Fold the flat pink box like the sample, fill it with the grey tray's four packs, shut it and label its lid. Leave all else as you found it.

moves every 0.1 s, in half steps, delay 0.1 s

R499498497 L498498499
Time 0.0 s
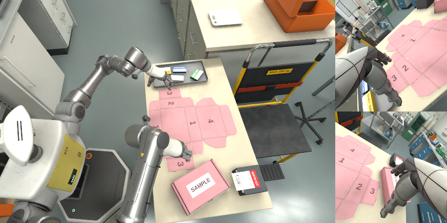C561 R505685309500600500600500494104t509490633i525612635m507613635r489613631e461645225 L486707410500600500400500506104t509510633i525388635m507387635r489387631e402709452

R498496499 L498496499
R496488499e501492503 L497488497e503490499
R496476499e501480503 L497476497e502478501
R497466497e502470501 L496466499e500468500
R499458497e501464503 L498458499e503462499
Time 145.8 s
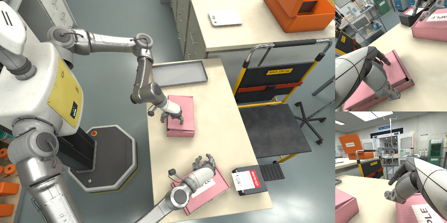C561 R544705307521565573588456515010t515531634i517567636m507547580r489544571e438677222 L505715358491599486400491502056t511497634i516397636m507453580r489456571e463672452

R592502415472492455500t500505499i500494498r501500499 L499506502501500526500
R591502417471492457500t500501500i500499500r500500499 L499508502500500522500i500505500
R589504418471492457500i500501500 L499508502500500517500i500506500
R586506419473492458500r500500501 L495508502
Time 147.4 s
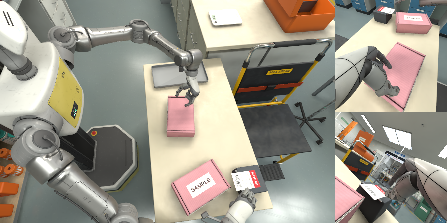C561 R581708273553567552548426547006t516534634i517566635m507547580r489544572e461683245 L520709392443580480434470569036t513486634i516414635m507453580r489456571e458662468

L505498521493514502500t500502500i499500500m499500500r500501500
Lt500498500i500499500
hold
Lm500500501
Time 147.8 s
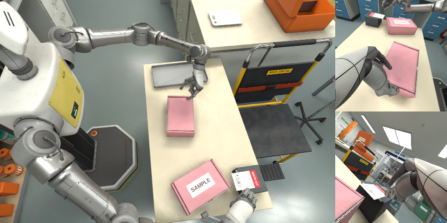C561 R581708273553567552548426547006t516534634i517566635m507547580r489544572e461683245 L523709400438576481446476581036t513486634i516415635m506453580r489457571e461662464

Lr500499500
hold
R497496503
hold
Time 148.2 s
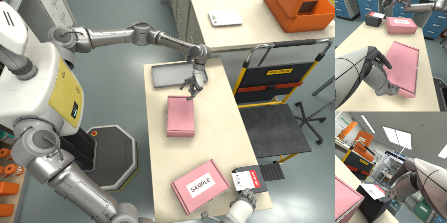C561 R581708273553567552548426547006t516534634i517566635m507547580r489544572e461683245 L523709400438576482446475581035t513484634i516414635m506453580r489456571e461662464

hold
hold
R496528505
R495554507
R495556513
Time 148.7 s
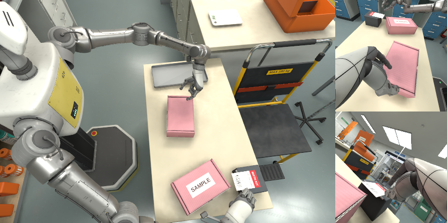C561 R581714273553567552548426547006t516534634i517566635m507547580r489544572e462685249 L523709400438576482446475581035t513484634i516414635m506453580r489456571e461662464

R495536519
R493516523
R493502525t500503500i500499500
R493496519t501506500i500496500
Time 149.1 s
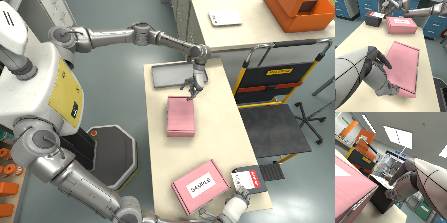C561 R581719277553567552548426547006t516534634i517566635m507547580r489544572e462687251 L523709400438576482446475581035t513484634i516414635m506453580r489456571e461662464

R494496511i500496500
Rt501505500i501495500
R497494503t501505500i501495500
Rt501505500i501495500
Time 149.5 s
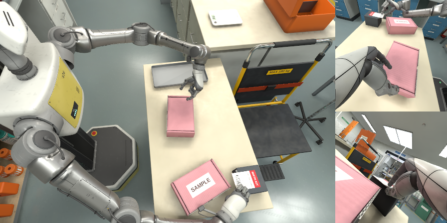C561 R581719279553567552548426547000t517540635i517562636m507547580r489544572e461688251 L523709400438576482446475581035t513484634i516414635m506453580r489456571e461662464

Rt501505500i500501500
R497496503t500503499i500496499r500500499
Rt500503498i500494498m500500497r500500497
Rt500503498i501492498
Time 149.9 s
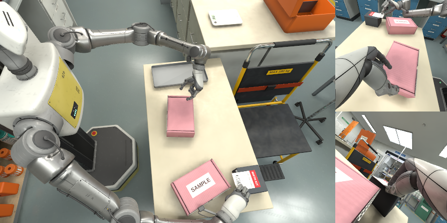C561 R581719279553567552548426547000t517544634i517560636m507547579r490544571e461688250 L523709400438576482446475581035t513484634i516414635m506453580r489456571e461662464

R497492501t500504499m500500496r500500497 L497498501
R501476503t500504499m500500497r500500497
R505460504t500504499m500500497
R509446504t500504499r500501498
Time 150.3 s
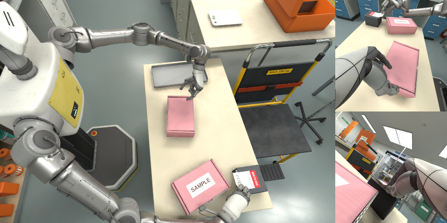C561 R581716279553567552548426547000t517544634i518558636m507547575r490544567e461688250 L523709400438576482446475581035t513484634i516414635m506453580r489456571e461662464

R511438504495502502500
R514426508484500515500
R520414510475500527500
R522408509468500533500
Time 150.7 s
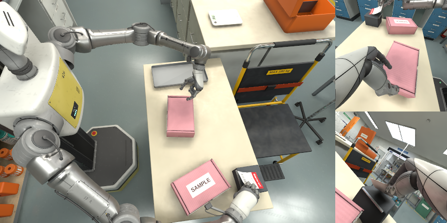C561 R585703280547575547553433553000t518545634i518558635m507547574r489545566e463679245 L523709400438576482446475581035t513484634i516414635m506453580r489456571e461662464

R521412508466500534500
R512440502476500523500
R502474501
hold
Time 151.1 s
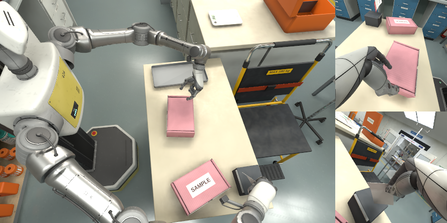C561 R588689280531590531564456563000t518545634i518558635m507547574r489545566e472655244 L523709400438576482446475581035t513484634i516414635m506453580r489456571e461662464

hold
hold
hold
R494496504
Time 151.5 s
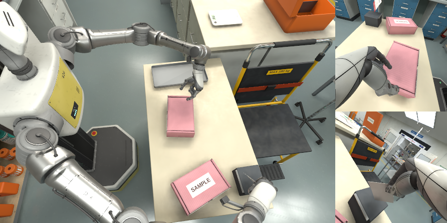C561 R588689280531590531564456563000t518545634i518558635m507547574r489545566e473655244 L523709400438576482446475581035t513484634i516414635m506453580r489456571e461662464

R494496504
hold
hold
R469498542507512505500 L499498502
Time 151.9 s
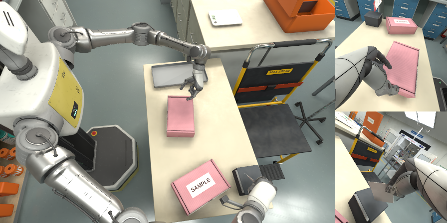C561 R588689280531590531564456563000t518545634i518558635m507547574r489545566e472655244 L523709400438576482446475581035t513484634i516414635m506453580r489456571e461662464

R441496582514522508500e452502441 L502498501
R423492601521526508500
R422490603521524508500
R432494594519522507500
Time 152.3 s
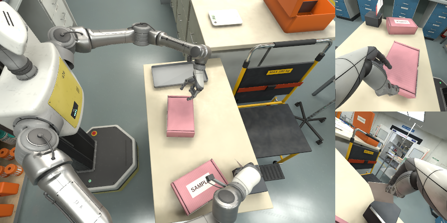C561 R574689299532588536576454545000t518545634i518558635m507547574r489545566e463650231 L523709400438576482446475581035t513484634i516414635m506453580r489456571e461662463

R444494579517518506500
R450494571515516506500
R450494569514514508500
R452494563512514507500
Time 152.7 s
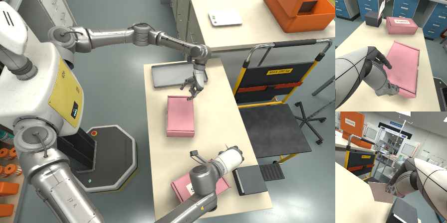C561 R565688313534585541582452531000t518545634i518558635m507547574r489545566e463637230 L524709400438576482446475581035t513484634i516414635m506453580r489456571e461662463

R455498558511514506500e524426537
R451498563511516506500e523464535
R440502578514518508500e525494531
R433504586514520508500e527520530
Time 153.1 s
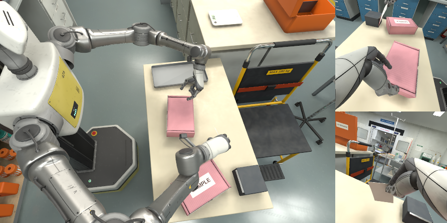C561 R555687327535582545587454516000t518545634i518558635m507547574r489545566e468619237 L524709400438576482446475581035t513484634i516414635m506453580r489456571e461662463

R434506584512518507500e530528533
R440508580511516506500e536520541
R442508579509514504500e541518556
R442508579509512504500e541518561
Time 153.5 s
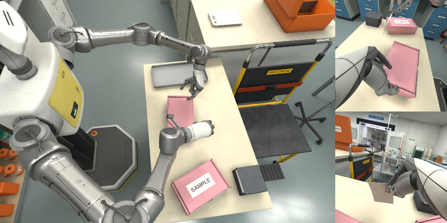C561 R542689345537579548591458501000t518545634i518558635m507547574r489545566e474622244 L524709400438576482446475581035t513484634i516414635m506453580r489456571e461662463

R442508579509512504500
R442506579511514504500e537552559
R441508576511514504500
R451506563507510503500 L498498499
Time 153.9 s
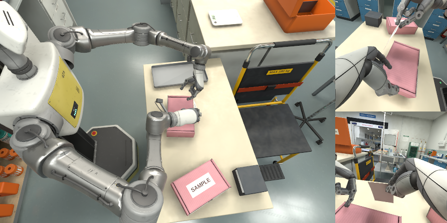C561 R529691364539577551591462487000t518545634i518558635m507547574r489545566e484632259 L524709400438576482446475581035t513484634i516414635m506453580r489456571e461662463

R471502536504506501500
hold
hold
hold
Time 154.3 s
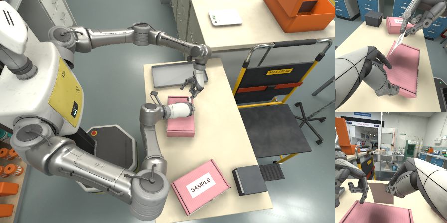C561 R525691368540576551591463484000t518545634i518558635m507547574r489545566e486634264 L524709400438576482446475581035t513484634i516414635m506453580r489456571e461662463

hold
hold
R501498498
R501498496
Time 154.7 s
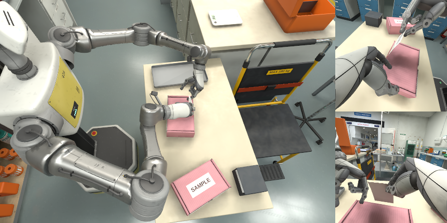C561 R525691368540576551591462484000t518545634i518558635m507547574r489545566e486634264 L524709400438576482446475581035t513484634i516414635m506453580r489456571e461662463

hold
hold
R496502500
R482516502e501530503
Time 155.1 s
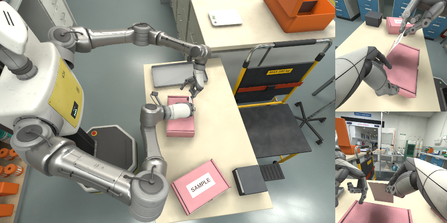C561 R526691368540576551591462484000t518545634i518558635m507547574r489545566e485634264 L524709400438576482446475581035t513484634i516414635m506453580r489456571e461662463

R471532504t499503499i500497499e497560497
R463538503e497558501
R461540500
R461542500t500504499 L495502492
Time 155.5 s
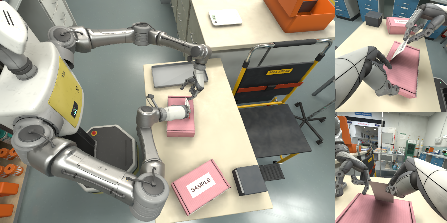C561 R520698368540576551591463484000t518545634i518558635m507547574r489545566e485643264 L524709400438576482446475581035t513484634i516414635m506453580r489456571e461662463

R463542501t500504499 L491506477
R468544501t500504499 L484518451
R470546499500498500500t500504499 L478526434500498500500
R475542499t500504499e486554497 L481532444
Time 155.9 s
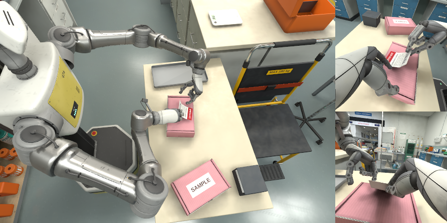C561 R512709369540576551591462485000t517544634i518558636m507547574r489545566e484655265 L521713391438576482446475580035t513484634i516414635m506453580r489456571e461665461

R479536499t500503499e485550499 L488532465
R487520501t500501500i500499500 L494524487
R493506502t500499500i500501500 L497512497
hold
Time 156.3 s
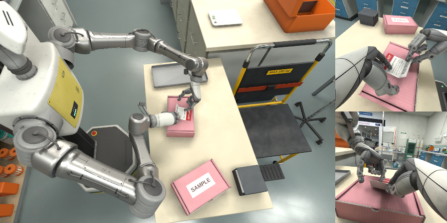C561 R509714369540576551591462485000t517544635i518559636m507547574r489545566e482662265 L520717386439577481445476580033t513484634i517417635m506453580r489456571e461668459

Rt500499500i500501500 Li499496500
Rt500498500i500502500
Rt499496500i499504500 Li498495501
R491500501t499492500i499507500m500500502r500500502 Li498494501
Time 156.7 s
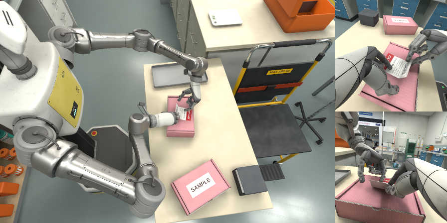C561 R509714369540576551591462485000t517542635i518560636m507547574r489545566e482662265 L520717386439577481445477580033t513484634i517417635m506453580r489456571e461668458

R482504502t498490499r500499503 Li498493501
R475508503t499491499m500500502r500499504
R475506503502498507500m500500502r500499503 Li497492500
R495498502505492527500t500499500m500500502r500500502e501468475 Li497491500
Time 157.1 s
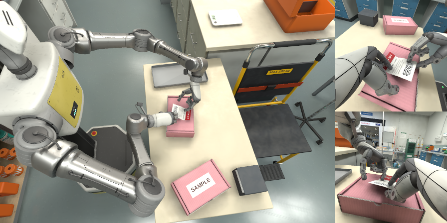C561 R505716369539576551592463485008t516532634i517566635m507547576r490544569e482664266 L520717386439577481445477580033t513484634i518417635m506453580r489456571e461668459

R521490501509486548500t501503501m500500502 Li496491500
R540490500515482561500m500500502r500500501e497414445 Li497490500
R548498499517482562500t500501500i500498500m500500502e497420458 Li496490500
R539504500514486548500t500504499i500496499m500500499r500500499e498450478 Li496489500
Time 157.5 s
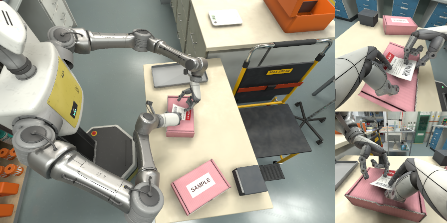C561 R509715370505580560600498493007t516534634i517566636m507547579r490544571e481654259 L520717386439577481445477580033t513484634i517417635m506453580r489456571e461668458

R521512501508492529500t500502499i500497499m500500498r500500497e501478496
R507516505504498512500t500501500i500502500m500500501r500500501e503496503 Li496488500
R499516504502500505500r500500502e502510507
R492508503500500504500 Li496487500
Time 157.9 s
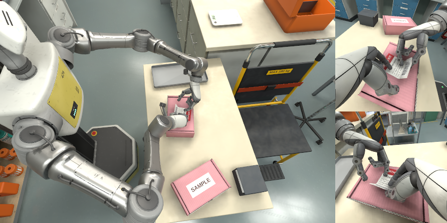C561 R512718371487575565598517499004t516535634i517564635m507547580r490543571e481648256 L520717386439577481446477581033t513484634i516416635m506453580r489456571e461668459

R485500505500500506500i499504501 Li496487500
R469498508499500513500 Li496486500
R456500509500500517500
R457504507500500517500i499501500
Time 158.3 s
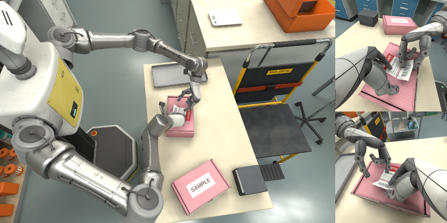C561 R507717372482574565597525498010t516535634i516574637m507547580r490544572e481646256 L520717386439577481446477581033t513484634i516416636m506453580r489456571e461668458

R458510510501498515500i500493499 L497510501i496485499
R466518511499498513500i500486498 Li496484499
R479520511498498510500i500482497 Li496483499
R487510506i500485497 L500504504
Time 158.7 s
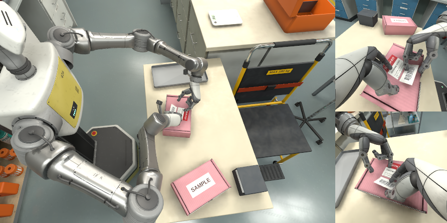C561 R503717373479573565596529498011t516535634i517577637m507547580r490544572e482646257 L519717386439576481446477581033t513484634i517416635m506453580r489456571e461668458

R487496501t500497500i500485496e506476507 L500494506i495483499
R487466482t499493500i500487496 L500466523i495483499
R492436459t499491500i500496497 L497440546
R494428431t498486500i499512501 L496428571i501504500e492456538
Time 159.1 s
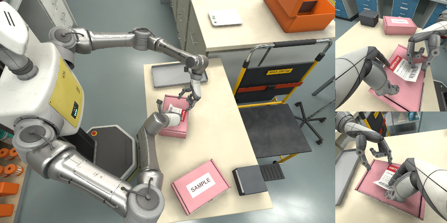C561 R502713370477573565595532499008t515531634i517564634m507547580r490544572e482641256 L520713390438576481446476580041t513484634i513400635m506453580r489456571e461667460

R494440410t497484500i499518502 L496438588i503513501e487458540
R497456390t498485499i500515501 L499456611i504513501e483466540
R499472384t498489499i500508500 L498472617i502508500
R499484423i500503500 L499484577
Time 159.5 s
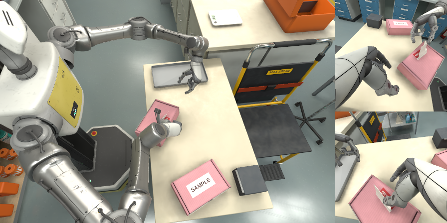C561 R501701350477573565595532498035t513513634i516582635m507547580r490544572e471627239 L520701410439577481445476580036t513484634i516412636m506453580r489456571e457659470

Rt500499500 L498494527
Rt500502500 L499500502
Rt501503500
Rt501504500
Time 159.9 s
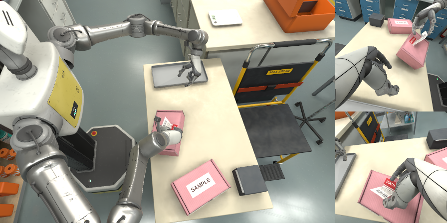C561 R501700344476573565595532499036t512513633i516584635m507547580r490544572e464624232 L520700417438576481445475580035t513484634i516414635m506453580r489456571e455657473

Rt501503500
R494498498t501503501
Rt500503501 L496498499
hold
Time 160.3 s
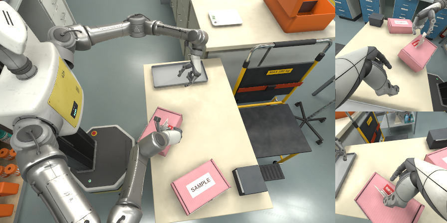C561 R501700343476573565595532499032t513517634i516584635m507547580r490544572e464624232 L520700416438576481446475580035t513484634i516414635m506453580r489456571e455657473

Rt500502500
R497498501
hold
R497500501
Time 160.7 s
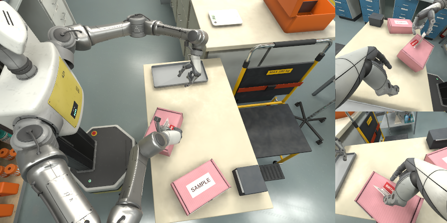C561 R501700343476573565595532499030t513519634i516584635m507547580r490544572e464624232 L520700416438576481445475580035t513484634i516414635m506453580r489456571e455657473

R495510502
R493518502 L497500486500502500500
R492522503t500499500 L495504447500510500500
R490522505 L491508405500518500500
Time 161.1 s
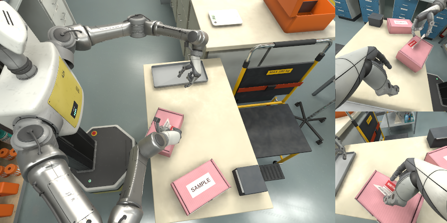C561 R500703344476573564595532499030t513519634i516584635m507547580r490544572e464626232 L520700414438576482447475581035t513484634i516414635m506453580r489456571e456657473

R488518504 L489510382500522500500
R483514504t500499500e508512507 L489510376500522500500e545508421
R480512507 L489512376500522500500e543502414
R477512509 L490512381499522497500
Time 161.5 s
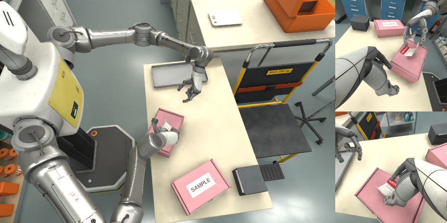C561 R497707345476573565595532499031t513518634i516584635m507547580r490544572e465630232 L518703390435576493460475588035t513484634i516414635m506453580r489456571e464660460

R477514509 L485514383499520497500
R479514509 L478516393500518500500
R482514508 L472518421500512500500
R485512507 L465520446
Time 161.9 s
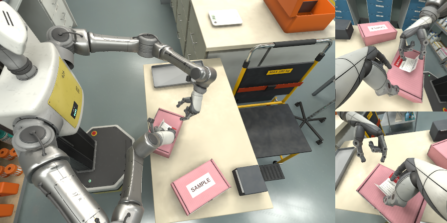C561 R493710347476572565595532499031t513518634i516584635m507547580r490544572e466634233 L515706366435576502474475593035t513484634i516414635m506453580r489456571e471661441

L457524462
L459522474
L475512486
hold
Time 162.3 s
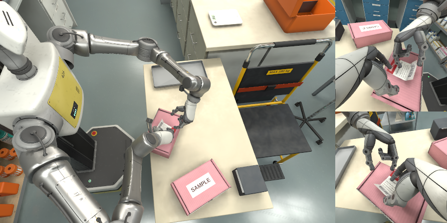C561 R492711347476573565595532499032t513517634i516584635m507547580r490544572e466636233 L507711358435576503475475593035t513484634i516414635m506453580r489456571e470667439

hold
hold
hold
hold
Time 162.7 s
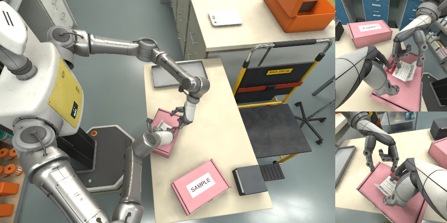C561 R492711347476572565595532499032t513517634i516584635m507547580r490544572e466636233 L507711358435576502474475593035t513484634i516414635m506453580r489456571e469667439

Rt500501500 L499498504
R499500504 L500498506
hold
hold
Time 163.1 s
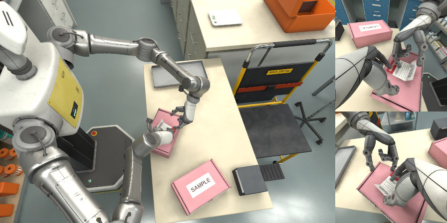C561 R492712347476572565595532499032t513518634i516584635m507547580r490544572e466636233 L507711358435576502474475593035t513484634i516414635m506453580r489456571e469667440

hold
R497498501 L490512498500502500500
L484526496500504500500
L486528497
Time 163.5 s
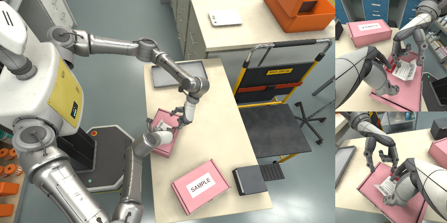C561 R492712347476572565595532499031t513518634i516584635m507547580r490544572e466636233 L506713358435576503475475594035t513484634i516414635m506453580r489456571e469667440

L492522499
L494520500
L493522502e500504496
L492520503
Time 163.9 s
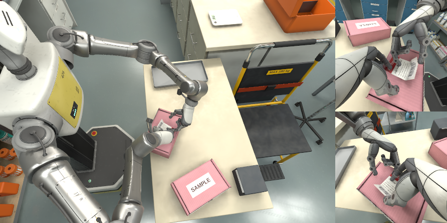C561 R492711347476573565595532499031t513518634i516584635m507547580r490544572e466636234 L505717357436577502476477594033t513484634i518418634m506453580r489456571e469670439

L493518506i498495501
Li497493502
Li497492502
Li496491502
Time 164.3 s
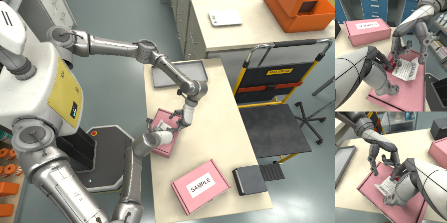C561 R492712347476573565595532499031t513518634i516584635m507547580r490544572e466636234 L506717357436577501476478594032t513484634i518419635m506453580r489456571e469670439

R489504507502498501500 L491514507i496490501
R479508509502496501500 L492512505i495489500
R474510512502494501500 L492512505i495488500
R473508513502494501500 Li495488500
